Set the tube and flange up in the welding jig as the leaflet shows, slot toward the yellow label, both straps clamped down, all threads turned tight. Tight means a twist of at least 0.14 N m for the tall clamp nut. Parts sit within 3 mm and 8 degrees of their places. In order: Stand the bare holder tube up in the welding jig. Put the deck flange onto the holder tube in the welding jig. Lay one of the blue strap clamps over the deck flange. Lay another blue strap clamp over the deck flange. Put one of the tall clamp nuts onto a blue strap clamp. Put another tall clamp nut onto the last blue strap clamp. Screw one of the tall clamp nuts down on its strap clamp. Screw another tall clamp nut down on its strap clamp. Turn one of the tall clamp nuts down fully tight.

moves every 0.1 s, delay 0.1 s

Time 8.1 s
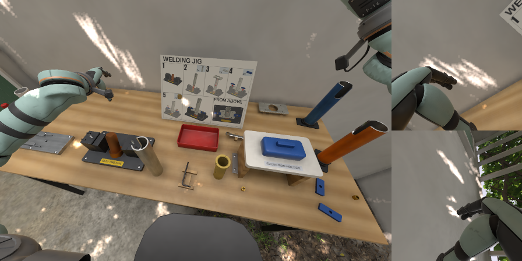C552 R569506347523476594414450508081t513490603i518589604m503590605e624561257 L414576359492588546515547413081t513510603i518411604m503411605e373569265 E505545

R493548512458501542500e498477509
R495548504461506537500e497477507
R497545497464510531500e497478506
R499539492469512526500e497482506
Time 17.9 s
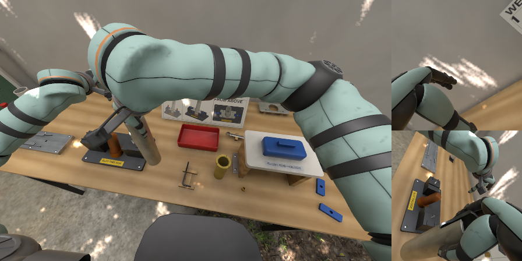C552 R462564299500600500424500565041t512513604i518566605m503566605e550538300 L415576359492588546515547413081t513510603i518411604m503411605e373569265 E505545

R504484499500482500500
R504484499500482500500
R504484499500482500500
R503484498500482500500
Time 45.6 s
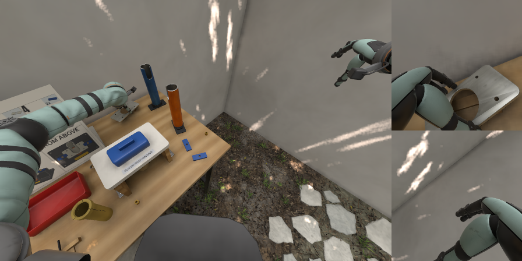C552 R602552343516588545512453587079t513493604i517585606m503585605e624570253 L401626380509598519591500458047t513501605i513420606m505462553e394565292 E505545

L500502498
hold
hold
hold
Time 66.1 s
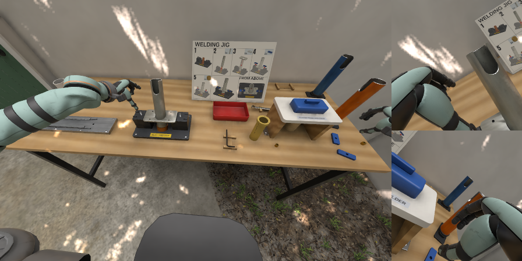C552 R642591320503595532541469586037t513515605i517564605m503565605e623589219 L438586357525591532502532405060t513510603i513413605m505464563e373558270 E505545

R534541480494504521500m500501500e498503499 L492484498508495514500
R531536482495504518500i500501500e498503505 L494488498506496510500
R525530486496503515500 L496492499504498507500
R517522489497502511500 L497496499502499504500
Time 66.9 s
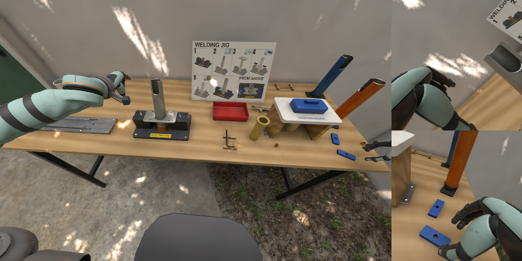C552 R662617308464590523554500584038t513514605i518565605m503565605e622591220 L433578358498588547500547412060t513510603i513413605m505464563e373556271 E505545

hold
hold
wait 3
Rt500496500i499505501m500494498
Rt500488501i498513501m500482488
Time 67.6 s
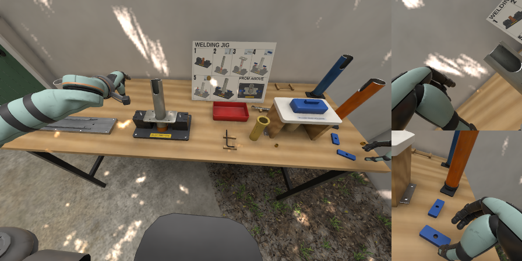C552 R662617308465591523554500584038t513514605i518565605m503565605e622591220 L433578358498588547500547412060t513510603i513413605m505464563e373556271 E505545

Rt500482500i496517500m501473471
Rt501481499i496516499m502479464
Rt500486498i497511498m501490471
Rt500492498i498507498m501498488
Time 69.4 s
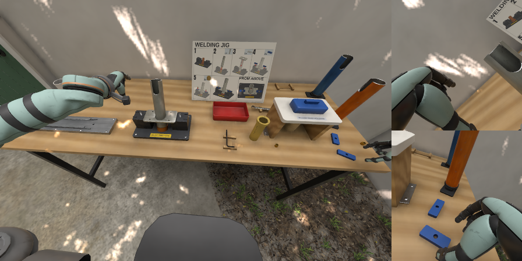C552 R662617308465591523554500584029t513511604i513569606m505537562e622591220 L433578358498588547500547412060t513510603i513413605m505464563e373556271 E505545

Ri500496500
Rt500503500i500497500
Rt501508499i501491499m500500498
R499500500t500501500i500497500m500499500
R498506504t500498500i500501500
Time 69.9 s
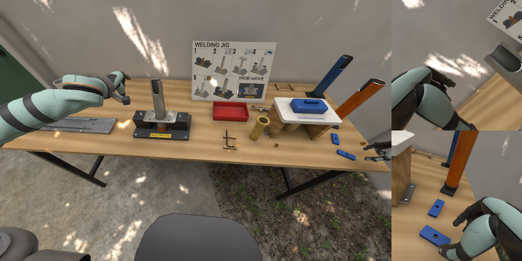C552 R662617308465591523554500584020t513517604i513562605m505537562e622591220 L433578358498588547500547412060t513510603i513413605m505464563e373556271 E505545

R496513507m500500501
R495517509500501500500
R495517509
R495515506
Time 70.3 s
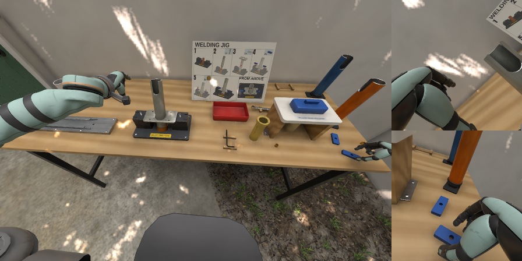C552 R660624312464591523555500584024t513514604i513564605m505536562e620593223 L433578358498588547500547412060t513510603i513413605m505464563e373556271 E505545

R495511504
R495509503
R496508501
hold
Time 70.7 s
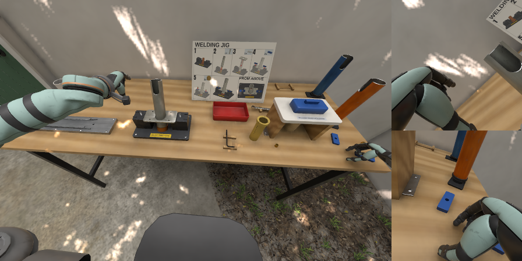C552 R658630314464591523555500584025t513513604i513564605m505537562e618596225 L433578358498588547500547412060t513510603i513413605m505464563e373556271 E505545

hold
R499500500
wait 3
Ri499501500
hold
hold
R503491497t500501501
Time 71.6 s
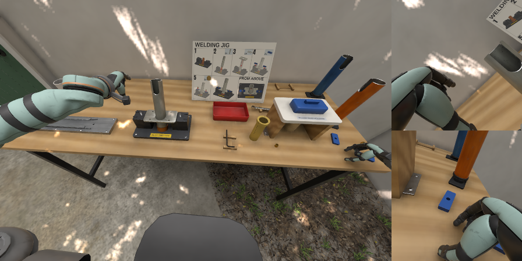C552 R658630314465591523555500584025t513513604i513564605m505537562e618596226 L433578358498588547500547412060t513510603i513413605m505464563e374556272 E505545

R506482494
R507475490
R506473487
R505477489t500500499
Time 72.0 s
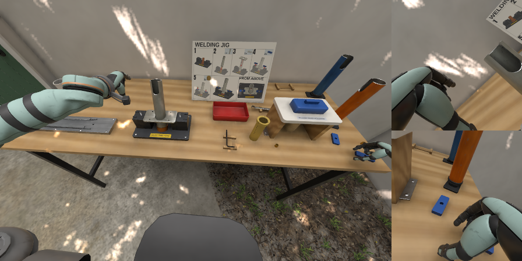C552 R661623311465591523555500584024t513514605i512565605m505537562e620594223 L433578358498588547500547412060t513510603i513413605m505464563e373556271 E505545

R503484492
R501491496
R500496499499500500500
hold
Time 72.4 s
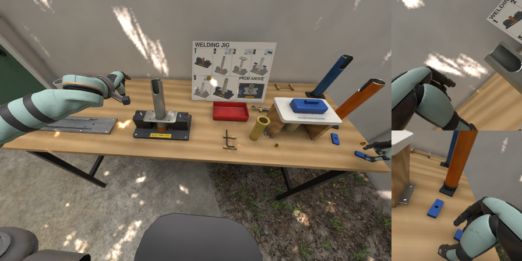C552 R662618309465591523555500584024t513514604i512565605m505537562e622590221 L433578358498588547500547412060t513510603i513413605m505464563e373556271 E505545

hold
hold
hold
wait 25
R491494500501496496500 L494495499500496498500
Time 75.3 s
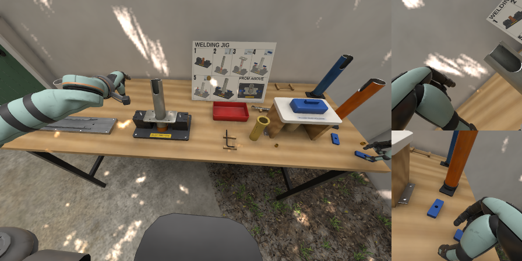C552 R662618309465591523555501584024t513514604i512565605m505537562e622590221 L433578358498588547500547412060t513510603i513413605m505464563e373556271 E505545

R481488502503492492500e496507493 L488492500500491496500
R472483503504489488500e495508491 L482489500500486495500
R465480505504486485500e495506490 L478485501500482493500
R459477506505484483500e496505491 L475483501501480492500
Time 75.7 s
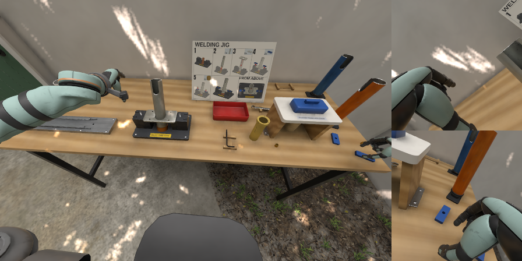C552 R655614310473594522546492589024t513514604i512565605m505537562e621592218 L428575358497589546514546412060t513510603i513413605m505464563e373555271 E505545

R456476506505482482500e497504492 L473483501501479492500
R454476506505481481500e498503496 L476484501501481493500
R454475507505481481500e499501499 L480486501502484495500
R453475507505480482500e501499503 L486490500502488496500
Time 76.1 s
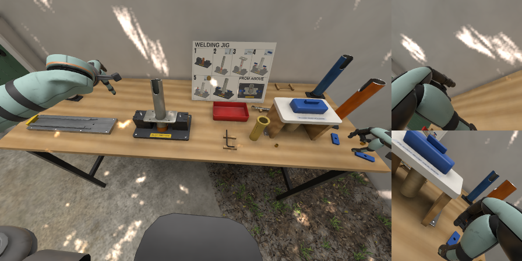C552 R637604313495597525517476596024t513514604i512565605m505537562e620594214 L417568359494589546545544422060t513510603i513413605m505464563e374553272 E505545

R451476507505479483500 L491493499501492498500
R449477507505478485500 L495496499500496499500
R447478508504477487500
R447480508503476488500i501500500e506491521
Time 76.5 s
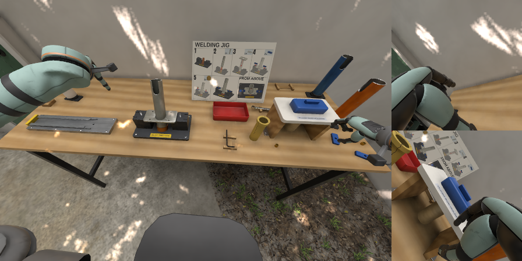C552 R617594317512594533480469593024t513514604i512565605m505537562e621592216 L413566359492588546556543429060t513510603i513413605m505464563e374552273 E505545

R447481508502476490500e506490525
R447482508501476493500e507486529
R448483508500476494500e505484534
R448485508499477495500e502485538
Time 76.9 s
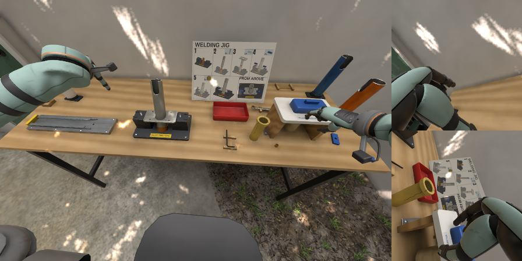C552 R593586321514590541444473578024t513514604i513565605m505537562e624587226 L413566359492588546556543429060t513510603i513413605m505464563e374552273 E505545

R449485508499477496500e499485541
R455487507499480497500e496488538
R463489506499483498500e494491533
R473491504499487499500e493494525
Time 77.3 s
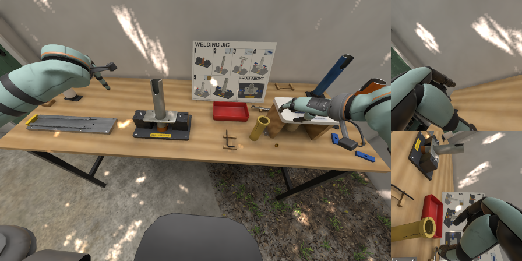C552 R569580325506590543418480554024t513514604i513565605m505537562e623579246 L413565359492588546556543429060t513510603i513413605m505464563e374552273 E505545

R483494502499492499500e494497518
R492496500500496500500e497499509
hold
hold
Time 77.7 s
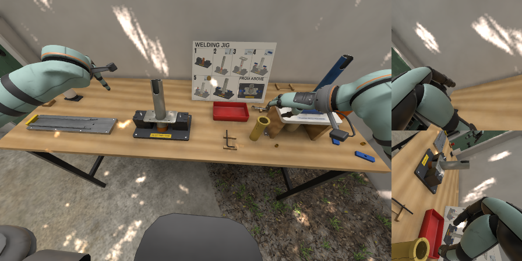C552 R563578326503590543413482545024t513514604i513565605m505537562e622578250 L413566359492588546556543429060t513510603i513413605m505464563e374552273 E505545

hold
hold
hold
B500497500
B500490500
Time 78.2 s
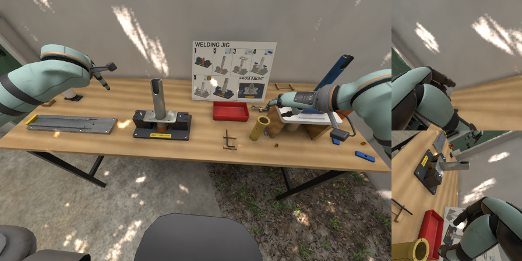C552 R563578326503590543413481545024t513514604i513565605m505537562e623578250 L413565359492588546556543429060t513510603i513413605m505464563e375552273 E505545

B500482500
B500473500
B500465500
B500458501
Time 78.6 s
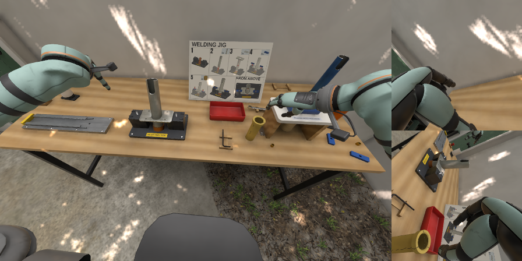C552 R564578326503590543413481545024t513514604i513565605m505537562e626579249 L413566359492588546556542429060t513510603i513413605m505464563e378552273 E505545

R502499499 B499452501
B499446500
B500441500
B500437501
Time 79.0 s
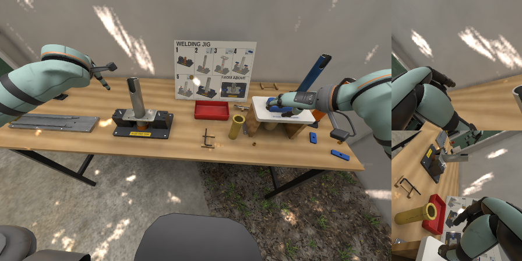C552 R563578326503590543413481545024t513514604i513565605m505537562e626579250 L413566359492588546556542429060t513510603i513413605m505464563e379552273 E505545

B500434501
B500432500
B499431500
B499431501
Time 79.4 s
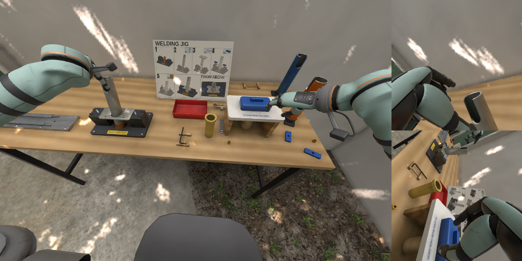C552 R563578326502590543413481545024t513514604i513565605m505537562e622579250 L413565359492588546556542429060t513510603i513413605m505464563e374552273 E505545

B500432501
B500434500
B500438500
B500442501
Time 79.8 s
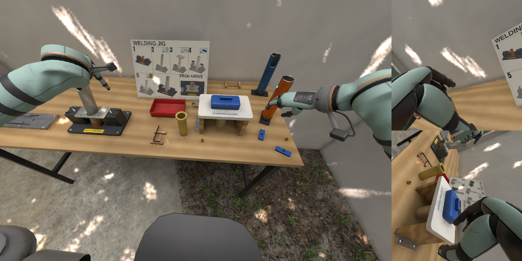C552 R563578326502590543413481545024t513514604i513565605m505537562e622579250 L413565359492588546556543429060t513510603i513413605m505464563e374552273 E505545

B500447501
B499452500
B499459500
B500467500
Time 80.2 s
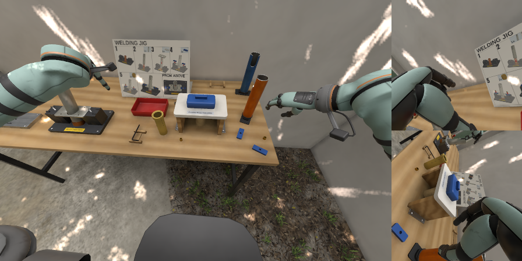C552 R563578326502590543413481545024t513514604i513565605m505537562e621578250 L412565359492588546556543429060t513510603i513413605m505464563e374552273 E505545

B500474500
B500482500
B500491500
hold
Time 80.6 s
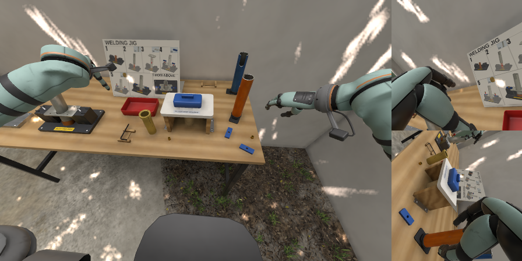C552 R562578326502590543413481545024t513514604i513565605m505537562e621578250 L412565359491588546556543429060t513510603i513413605m505464563e373552273 E505545

B500499500
hold
B500498501
B500496501
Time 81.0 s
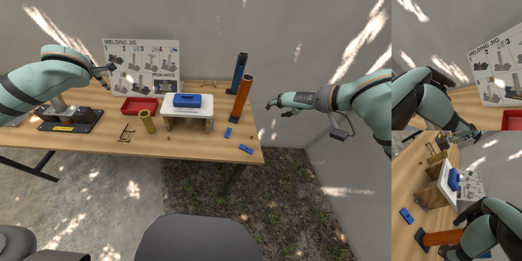C552 R563578326503590543413481545024t513514604i513565605m505537562e623579250 L413566359492588546556542429060t513510603i513413605m505464563e375552273 E505545

B500495500
B500495500
B500494500
B500493500
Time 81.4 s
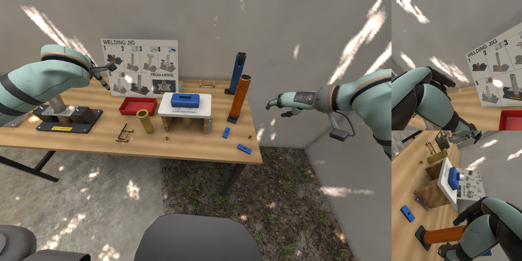C552 R563578326502590543413481545024t513514604i513565605m505537562e622579250 L413565359492588546556543429060t513510603i513413605m505464563e374552273 E505545

B500493500
B500492500
B500491500
B500491500
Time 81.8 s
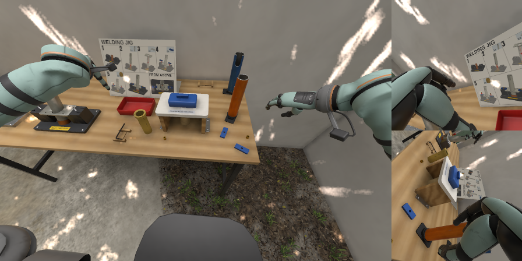C552 R563578326503590543413481545024t513514604i513565605m505537562e622579250 L413565359492588546556543429060t513510603i513413605m505464563e375552273 E505545

B500491500
B500490500
B500490500
B500490500
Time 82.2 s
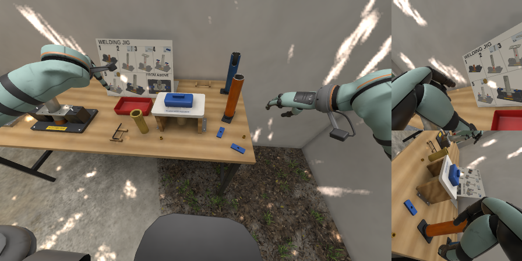C552 R563578326502590543413481545024t513514604i513565605m505537562e622579250 L413565359492588546556543429060t513510603i513413605m505464563e374552273 E505545

B500489500
B500489500
B500489500
B500490500
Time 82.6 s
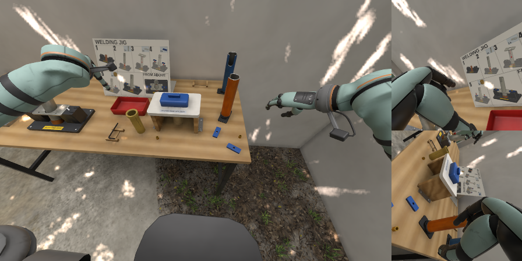C552 R563578326502590543413481545024t513514604i513565605m505537562e622579250 L413565359492588546556543429060t513510603i513413605m505464563e374552273 E505545

B500490500
B500490500
B500491500
B500491500
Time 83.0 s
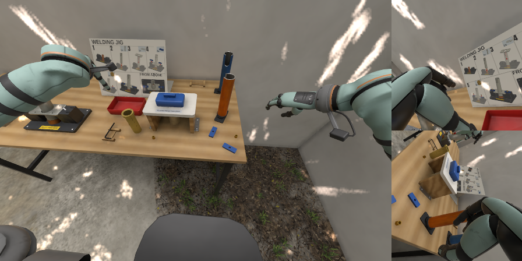C552 R563578326502590543413481545024t513514604i513565605m505537562e623579250 L413565359492588546556543429060t513510603i513413605m505464563e375552273 E505545

B500491500
B500492500
B500493500
B500493500
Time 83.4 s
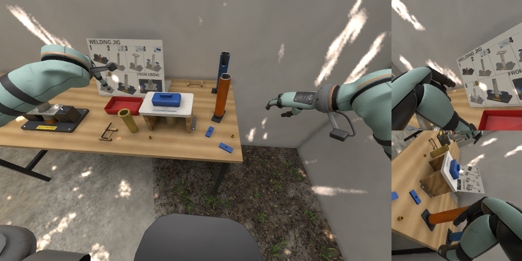C552 R563578326502590543413481545024t513514604i513565605m505537562e622579250 L413565359492588546556543429060t513510603i513413605m505464563e374552273 E505545

B500494501
B500495501
B500496500
B500497500
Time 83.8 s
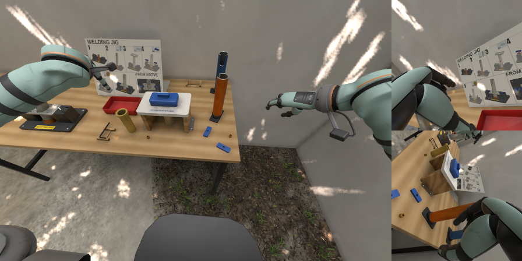C552 R563578326502590543413481545024t513514604i513565605m505537562e622579250 L413565359492588546556543429060t513510603i513413605m505464563e374552273 E505545

B500497500
hold
hold
hold
